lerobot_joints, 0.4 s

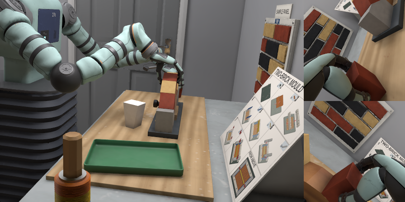R joints 52 28 -33 101 51 -102 86, 578 -89 1035, 20 12 -97, 98 -5 20, 50, tips 12 7 105, 18 69 105, 3 70 105. L joints 25 35 -4 88 71 -64 -17, 581 300 923, 34 0 -94, -75 61 -27, 52, tips 13 -7 105, 18 -72 106, 3 -71 105. Torso joints 304. Base. Camera 649 -1187 1268, -11 95 -27, 99 14 6
{"right_j1.pos": 51.9, "right_j2.pos": 27.7, "right_j3.pos": -33.2, "right_j4.pos": 100.9, "right_j5.pos": 50.5, "right_j6.pos": -102.4, "right_j7.pos": 86.3, "right_grip.pos": 62, "right_thumb_x.pos": 12.2, "right_thumb_y.pos": 7.2, "right_thumb_z.pos": 104.8, "right_index_x.pos": 17.8, "right_index_y.pos": 69.1, "right_index_z.pos": 105.5, "right_middle_x.pos": 3.1, "right_middle_y.pos": 69.9, "right_middle_z.pos": 105.1, "left_j1.pos": 25.5, "left_j2.pos": 35.5, "left_j3.pos": -4.1, "left_j4.pos": 88.4, "left_j5.pos": 71.2, "left_j6.pos": -64.2, "left_j7.pos": -16.8, "left_grip.pos": 64, "left_thumb_x.pos": 12.6, "left_thumb_y.pos": -7.0, "left_thumb_z.pos": 104.8, "left_index_x.pos": 17.7, "left_index_y.pos": -72.1, "left_index_z.pos": 105.8, "left_middle_x.pos": 3.3, "left_middle_y.pos": -70.7, "left_middle_z.pos": 105.3, "t1.pos": 304.0, "forward.pos": 0.0, "left.pos": 0.0, "turn_left.pos": 0.0}

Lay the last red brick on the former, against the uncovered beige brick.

{"right_j1.pos": 52.0, "right_j2.pos": 27.7, "right_j3.pos": -33.2, "right_j4.pos": 100.8, "right_j5.pos": 50.6, "right_j6.pos": -102.4, "right_j7.pos": 86.3, "right_grip.pos": 81, "right_thumb_x.pos": 12.6, "right_thumb_y.pos": -0.3, "right_thumb_z.pos": 103.8, "right_index_x.pos": 17.9, "right_index_y.pos": 77.2, "right_index_z.pos": 105.5, "right_middle_x.pos": 3.1, "right_middle_y.pos": 77.1, "right_middle_z.pos": 105.1, "left_j1.pos": 25.4, "left_j2.pos": 35.5, "left_j3.pos": -4.1, "left_j4.pos": 88.5, "left_j5.pos": 71.2, "left_j6.pos": -64.2, "left_j7.pos": -16.8, "left_grip.pos": 40, "left_thumb_x.pos": 15.0, "left_thumb_y.pos": -36.2, "left_thumb_z.pos": 98.8, "left_index_x.pos": 17.2, "left_index_y.pos": -54.2, "left_index_z.pos": 103.2, "left_middle_x.pos": 3.3, "left_middle_y.pos": -60.5, "left_middle_z.pos": 103.1, "t1.pos": 304.0, "forward.pos": -0.1, "left.pos": -0.2, "turn_left.pos": 0.0}
